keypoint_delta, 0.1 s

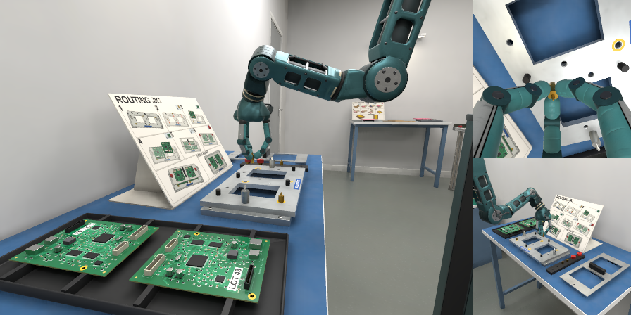R 41 133 679, 0 100 1, 36 0 -93, 8, tips 0 -11 151, 11 7 151, -10 6 152. Base. Camera 232, 0 21 98, 100 2 0

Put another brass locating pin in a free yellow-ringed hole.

R482522477500500492497500507t500506497i492496496m508496496 B500500500
